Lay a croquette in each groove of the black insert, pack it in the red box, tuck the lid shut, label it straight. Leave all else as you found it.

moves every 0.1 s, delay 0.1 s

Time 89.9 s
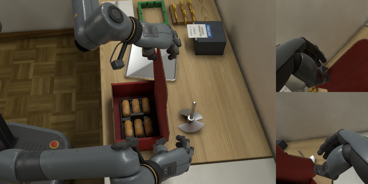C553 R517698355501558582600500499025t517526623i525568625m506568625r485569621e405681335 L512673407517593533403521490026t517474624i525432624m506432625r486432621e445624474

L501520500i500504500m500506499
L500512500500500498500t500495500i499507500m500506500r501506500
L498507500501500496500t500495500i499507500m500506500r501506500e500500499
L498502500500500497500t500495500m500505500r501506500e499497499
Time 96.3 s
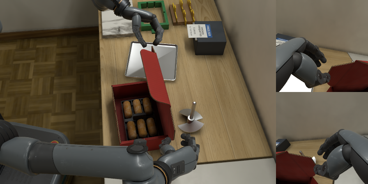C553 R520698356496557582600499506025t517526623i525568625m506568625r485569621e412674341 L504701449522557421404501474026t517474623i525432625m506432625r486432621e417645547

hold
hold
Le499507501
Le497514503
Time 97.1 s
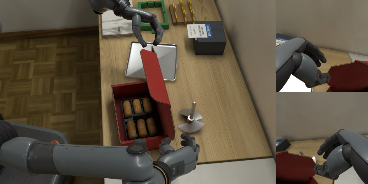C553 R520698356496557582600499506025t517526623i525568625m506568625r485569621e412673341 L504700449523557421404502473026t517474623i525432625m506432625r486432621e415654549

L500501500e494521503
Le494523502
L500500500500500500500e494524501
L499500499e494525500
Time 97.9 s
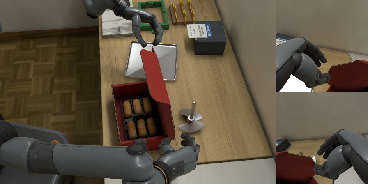C553 R520698356496557582600499506025t517526623i525568625m506568625r485569621e412673341 L504701449523557421404502473026t517474623i525432625m506432625r486432621e411669549

hold
R501499513 L499497492500500501500
R503499525500499501500t500502500i500496500m500497500r500497500 L499495485500499502500t500498500i500503500m500503500r500503500
R501500526t500505500i499494500m500495500r500495500 L500496482t500495500i500505500m500505500r500505500
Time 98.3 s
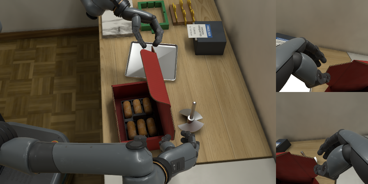C553 R520698360496557582600499506025t517526623i525568625m506567625r485569621e412675341 L504700447522557421404501473026t517474623i525432625m506432625r486432621e412669549

R499500520i499494500r500495500 L502499482m500505500r500506500
R498501512i499493499m500495500r500495500 L502500488i500505500m500505500r500506500
R498500506t500503500i499493499m500495500r500495500 L501500493t500496500i500505500m500505500r501506500
Rt500503500m500495500r500495500 Li500505500m500505500r501506500
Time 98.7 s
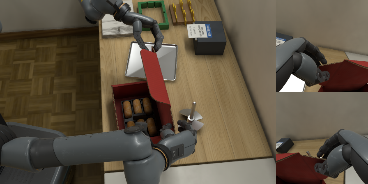C553 R520698367495557582600500507014t517531623i525560625m506562625r486563621e410679341 L505699441523557421404500473016t517470623i525438625m506438625r486439621e417673545

Rt500504500i500496500m500495500r501494500 Lt500496500i500505500m500505500r501506500
Rt500504500i500496500m500495500r501494500 Lt500496500i500505500m500505500r500500499
R500500500t500499500i500496500m500495500r501494500 Lt500496500i500505500m500506500
Ri500496500m500495500r500495500 Lt500496500i499506500m500506500r500497500
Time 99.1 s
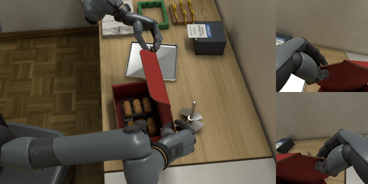C553 R520698368495557582600500507004t517534624i524554624m506555625r487555621e410679341 L505699440523557421404500472004t517465623i524444625m506444625r487443621e417673544

Rt500504499i500500499m500500499r500495500 Lt500496500m500500499
Rt500510498i500498499m500500499 Lt500499500i500502499m500501499
R500500500500502500500t501514497i500497498m500500499r500497499 L499500499500498500500t500496499i500502499m500503499r500501500
R499501500500509500500t501512496m500499499r500496498 L498501499500492500500t500492497i500505497m500505498r500502499
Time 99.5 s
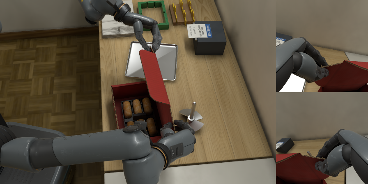C553 R520698368496557582600499506000t517536623i524551624m506554624r487553622e410680340 L505699440524557421404500471001t517463624i524446625m506446625r486441621e417674544

R497502499500515500500t501511496i500496498m500498499 L497502499500485500500t501489496i499507497m500505498
R495502499500518500500e471520480 L495502498500482500500
R495502500500519500500t501511497i500496499 L495502498500481500500m500505498
R494502500500519500500 L495502498500481500500i499507498
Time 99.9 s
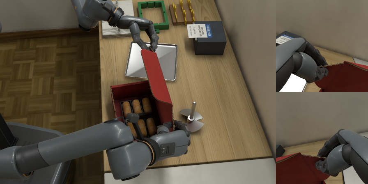C553 R519698368516558580598499481000t517536623i524551623m506553623r487554622e398688333 L504699440542557430414500449000t517462623i524447624m506446625r487443620e419683539

R493502501501519501500 L494502497500481501500e512517479
R492503502501519501500i500497499 L493502496500481501500
R492503503500518500500 L493502495500482500500
R491502504500518500500i500498499 L492503494500482500500
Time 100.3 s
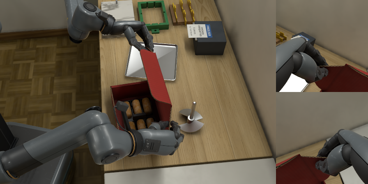C553 R517698368535557574591500458000t517535623i524550623m506553624r487555623e391693330 L502699439558557442429500429000t517462623i524448625m506445626r487443620e423688532

R491502505500519501500 L492503493500482501500
R492502506501518501500r501493497 L493503492500482501500e510519463
R492502507501517500500i500497499 L493503491500483501500m500508497e505522460
R491501508500515500500 L493503490500485501500e502522459
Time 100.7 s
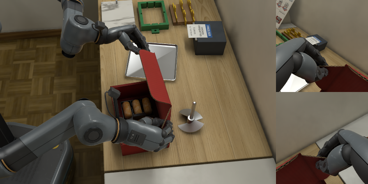C553 R513698369553557563576500435000t517536623i524551624m506553624r487555623e386702335 L499699437572557459451500413000t517462623i524448625m506445626r487443620e428696518

R492501510500514500500 L494503489500487501500e500519461
R493501511500512500500i500495498m500497499 L496503488500489501500e500514464
R493500511500510500500 L497503487500491501500e500510468
R494500511500506501500 L498503486500494500500e500507474
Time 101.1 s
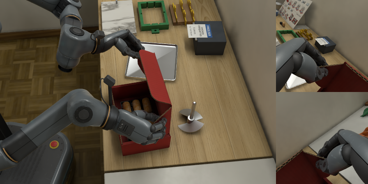C553 R509699372565557550561499421000t517538623i524553624m506553624r487551621e384710343 L496699433578557475470500405000t517462623i524448625m506446625r487443620e428705499

R496500512501503501500i499492497r500499499 L500503486501497500500e499505479
R498500513500501500500i499493498 L502503486e498504483
R498500514500500500500 L503503488500500501500m500504498e497504485
R497501513 L502503490e496504487
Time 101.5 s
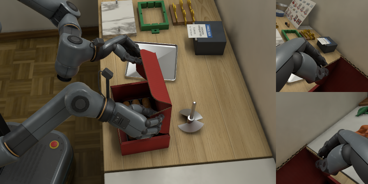C553 R507698376567557547558500418001t518538623i524557626m506553624r487550620e384711346 L496699428579557478473500404000t518463623i524446625m506449624r487443620e427707492

R496502511500499500500t499508497i499489496m500498499 L500504491500501500500m500501499e495506490
R491506508500498498500 L494508492500502498500e489510493
R485510505501498496500 L487512492501502497500e483515495
R482514503501498495500 L483516493501502496500e479517497
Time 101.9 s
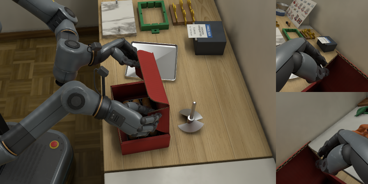C553 R503700377569555547557498418003t518538623i525559626m506554625r487550620e380714346 L492701426581554479474501403001t519463623i524444626m506448624r487443620e423711488

R482517502501498495500 L483519494501502495500e477517499
R483521502501498495500 L484521495502502495500e476516500
R485522501500498496500 L486522497502502496500e476515501
R489522500 L489522498e476514500
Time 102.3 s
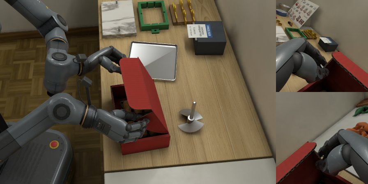C553 R496705375574548547557494418003t517537623i525559626m506553624r487550620e370718346 L485706425585548480474505404001t518463623i524444626m506448624r487443620e415717488

R492520500499498500500 L493520499502501500500e478512499
R495516500t500508498i499486495m500499500 L496516500502502501500e483508501
R497512500499497501500 L498511500501503501500e487506503
L500507500
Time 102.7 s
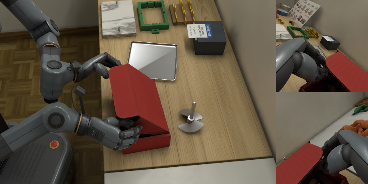C553 R492712374573548548558492419002t517537623i524558626m506552624r487550620e361720346 L481713425585548480473507404000t517463623i524444626m506448624r487443620e405722488

R501504502
R502503502
hold
Rt501506498i499491497m500499499 Lt500490497i499510496m500501500
R502503501t500502500i500497500m500499500 Lt500492497
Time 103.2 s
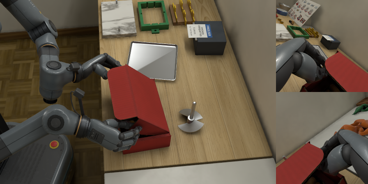C553 R492713374573548549559492419002t517536623i524558626m506552624r487550620e361720346 L481714425585548479473507404000t517463623i524444626m506448624r487443620e404722488

R502503500t500499500i500501500m500501500r500501500 Lt500493498i499509497m500500501
R501502499t500499500i500501500m500502500r500502500 Li499508497
R501502498t500498500i500502499m500503500r500503500 Lt500493498r500499500
R501502497t500497500i500502499m500503500r500503500 Lt500494498
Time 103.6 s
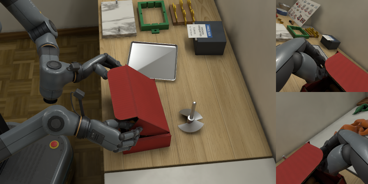C553 R492713373573548549559492420006t517535624i525560626m506554624r487552620e361720345 L481714425585548479473507404001t517464623i524445625m506448625r486443620e404722488

R500501496t500494500i501507499m500508500r499509500
R497501496t500489500i501512499m500515501r499514501
R492500495t500485500i501514499m500516500r498519501 Li499507498
R484499492t500489500i501509500m500513501e483497492
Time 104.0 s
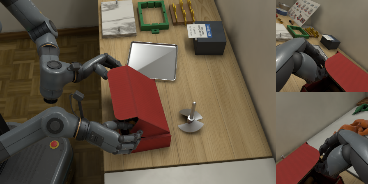C553 R491713372572549549559493420028t517525624i526571625m506567624r486565621e359719344 L481714425585548479472507404001t517464623i524445625m506448625r486442620e404722488

R480498489499499500500t500494500m500507500r499509500e479495488
R484495488495495500500t500499500e483489480 Lt500494499r500499500
R492490486491490500500i500499500e491478468
R499483482485484500500e499460451
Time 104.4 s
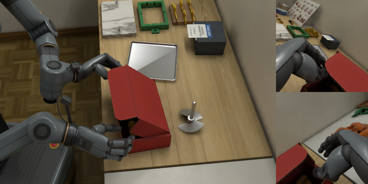C553 R484711368570551550564488424039t517519624i526575625m506574624r485574621e353717339 L481714425585548479472507404001t517464624i524445626m506448625r486442620e404722488

R502477481480479501500 Lm500502498
R506472485478476502500
R509469494477476501500
R513465503477476501500
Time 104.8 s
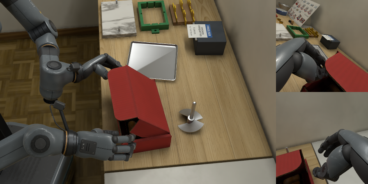C553 R485700362550570551586468459038t517520624i526574625m506574624r485574621e357686313 L481714425585548479472507404001t517464624i524445626m506448624r486441620e404722488

R516463511477476501500 Lm500500501r500499500
R517466517477476501500
R517471523477476501500
R517479536477477501500
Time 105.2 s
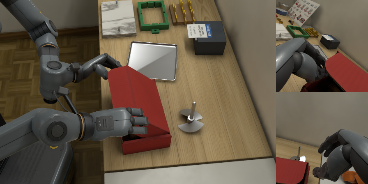C553 R491687367535584541593462499038t517520624i526574625m506574624r485574621e368663308 L481714425585548479472507404001t517464624i524445626m506448625r486440620e404722488

R516487547477477501500
R514495552479478502500
R511500549482481501500
R507502538487486500500
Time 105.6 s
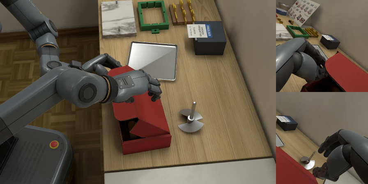C553 R496683386522595521587471540038t517520624i526574625m506574624r485574621e388653315 L481714425585548479472507404001t517464624i524445626m506448625r486440620e404722488

R505501524491491500500
R503501511496495500500
hold
hold
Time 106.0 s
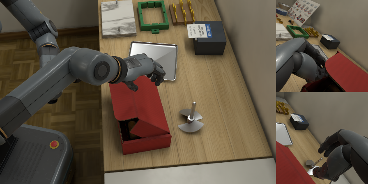C553 R498684395520597513581476554038t517520624i526574625m506574624r485574621e398653321 L481714425585548479472507404001t517464624i524445626m506448625r486440620e404722488

hold
hold
R499501500
R495506500
R491513499
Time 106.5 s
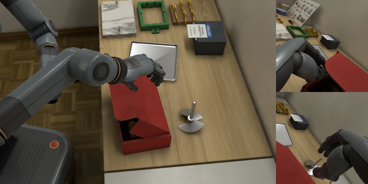C553 R498684395520597514581475553038t517520624i526574625m506574624r485574621e397653320 L481714425585548479472507404001t517464624i524445626m506448625r486440620e404722488

R488518499
R486519500 Lt501493498m500499500r500499500
R487518500
R490514500 Lt501495498i500505498
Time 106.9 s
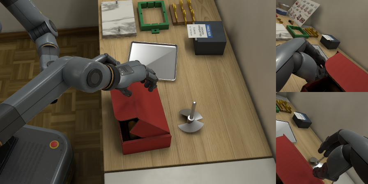C553 R493690395521597513581475553038t517520624i526574625m506574624r485574621e394656318 L481714425585548479472507404001t517464624i524445626m506448625r486440620e404722488

R496507500 L500501501t500498500i500502500m500501500r500501500
R499503500 L499501502t500501500i500499500m500501500r500501500
R500501500 L499501503t499501500i500499500m500499500r500499500
Rt500499500 L499501504t499501500i500498500m500497500r500497500
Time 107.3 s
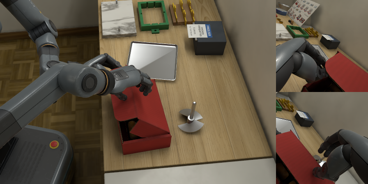C553 R490694395520597514581476553038t517520624i526574625m506574624r485574621e392657317 L481714425585548479472507404003t518466625i524444626m506448625r486440620e404723489

L498500503t499502500i500497500m500496500r500496500
L496500503t499504499i501493500m500493500r499494500
L491500502t499509498i501489499m500487499r499489500e490504500
L485500501t499512498i501489499m500487500r499489501e482507497
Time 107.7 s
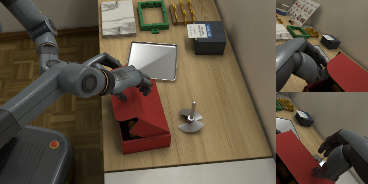C553 R490694395520597514581476553038t517520624i526574625m506574624r485574621e392657317 L480714426585548479472507404011t517470625i524442626m506444625r486436620e403723490

L481500501t500510498r499493501e482506499
L479500502501501500500t500503500m500496500r500499500e486504504
L482498509503504501500t500497501i500499500r500502500e483504513
L487496519504507502500t500495501r500504500e477505521
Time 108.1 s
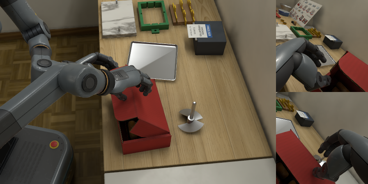C553 R490694395520597514581476553038t517520624i526574625m506574624r485574621e392657317 L472714427585549478471508405033t517481623i526431625m506431625r485426621e396725490

L495495526504508502500r500504500e472504525
L502495528504508501500e477501527
Rt500499499 L503497518503505500500
L501500506
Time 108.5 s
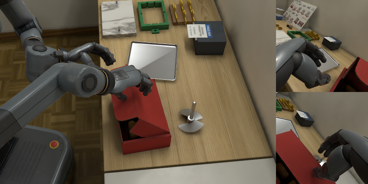C553 R490694395520597514581476553038t517519624i526574625m506574624r485574621e392657317 L469712438580553471459513410028t517476624i526431625m506431625r485431621e385726502

hold
L500500499
hold
Rt499500501
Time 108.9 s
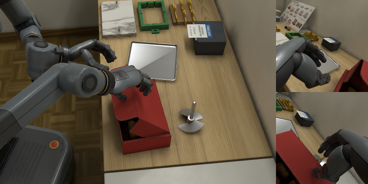C553 R490694395520597514581476553039t517519623i526574625m506574624r485574621e392657317 L469712438580553471459514410028t517476624i526431625m506431625r485431621e385726502

L505501503500501500500t500495500i500505500m500505500r500505500
L514502508501502501500
L526503514502503501500i499505500m500505500r500505500
L538504518503504501500t500496500i499505500m500505500r500505500
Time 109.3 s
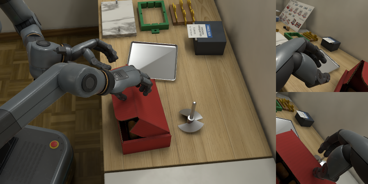C553 R490694395520597514581476553038t517520624i526574625m506574624r485574621e392657317 L473713441579554470457514411020t517472624i525435625m506435625r486435621e387725505

L546504515505509502500t500496500i499505500m500505500r500505500e520490518
L550503509508515503500t500496500i499506500m500505500r500505500e527486522
L548502502511520504500t500496500i499506500m500505500r500505500e530483522
L545501494514525506500t500496500i499506500m500505500r500505500e533480521
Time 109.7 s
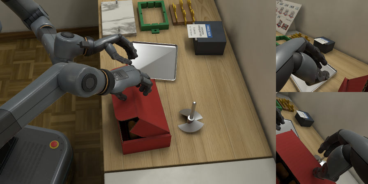C553 R490694395520597513581476553038t516519624i526574625m506574624r485574621e392657317 L491715446573558465445519419012t517468624i525440625m506440625r486440621e394722511

L544501486515527506500t500495500i499506500m500505500r500505500e538476517
Rt500499500 L544501478515528506500t500495500i500505500m500505500r500505500e543472510
L540502474516528506500t500495500m500504500r500504500e544469504
Rt501500500 L533503472516528506500t500495500e542467501
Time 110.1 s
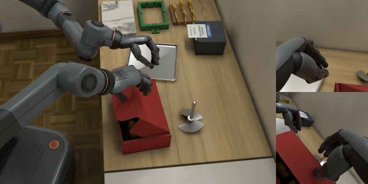C553 R490694395520597513581476553038t516519624i526574625m506574624r485574621e392657317 L509717440551573454417527451001t517463624i524447625m506446625r487446621e410712518

L524504474515529507500t500499499i500502499
L516504478515529507500t501493498i500505498m500503499r500501500
L510504480515528506500t502484494i499510496m500505498
L507505480516528506500t502482493i499511495m500505497
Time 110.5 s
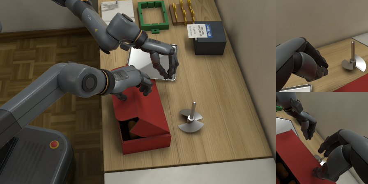C553 R490694395520597513581476553038t517520624i526574625m506574624r485574621e392657317 L520720428521589458403524502000t517460623i524449625m506449624r487448621e430694517

L505506479516528506500t501491497i500506498m500502499
L503507476515528506500t501499500i500502499m500500499
L502509474515528506500t501500499m500499500
L500510474516528506500i500502499m500501500
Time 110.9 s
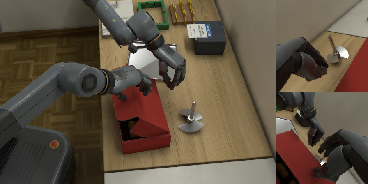C553 R490694395520597513581476553038t517520624i526574625m506574624r485574621e392657317 L522723420501596474409512540000t516458623i524448625m506450624r487449621e439683511

L497510477513524506500m500501500
L494509483509517504500
L493508491505510502500t500498500
Rt499499500 L494506496
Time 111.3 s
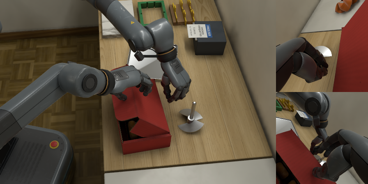C553 R490694395520597514581476553038t518520624i526574625m506574624r485574621e392657317 L520728411486599496429493571000t517460622i524448625m506450624r487449621e447675495

L496504499
hold
L500501500
hold
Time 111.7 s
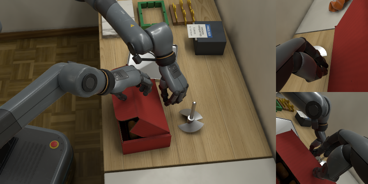C553 R490694395520597513581476553038t517519624i526574625m506574624r485574621e392657317 L518729411486599497431493572000t516460623i524448625m506450624r487449621e447676495

hold
L497501499501500500500
R498501501500500499500 L494502498t501497499
R489507503503500495500 L494502498i500503499
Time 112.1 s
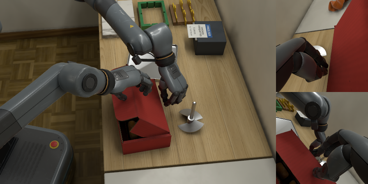C553 R490694395521597513581475553038t516520623i526574625m506574624r485574621e392658317 L517730410486599498431492572000t516460623i524448625m506450624r487449621e446676495

R480512506506500491500 L495502499
R480515508508500489500 L496501499
R487516507508500488500
R495517506508500488500
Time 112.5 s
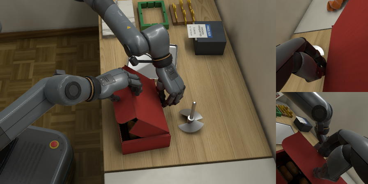C553 R484698398533592521577460550038t516519623i526574625m506574624r485574621e385665314 L516730410486599498431492572000t516459623i524448625m506450624r487449621e446677496

R500517505508500489500
R504518503508500490500
R506517502507499490500t501502500
R507517501505500491500
